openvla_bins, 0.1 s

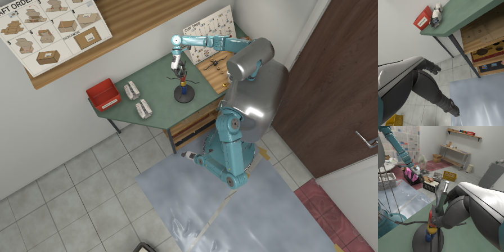R -48 -347 1771, 41 57 71, -58 77 -28, 20, tips 14 23 124, 15 71 126, 7 45 63. L 19 223 1828, 3 36 93, 89 42 -19, 96, tips 15 12 123, 21 -106 124, 4 -106 125. Base. Camera 2586, -3 -36 -93

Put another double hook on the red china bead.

127 126 125 128 128 128 67 128 124 128 128 132 128 128 128 129 128 128 128 128 128 128 255 128 128 128 128 128 128 128 128 128 128 128 128
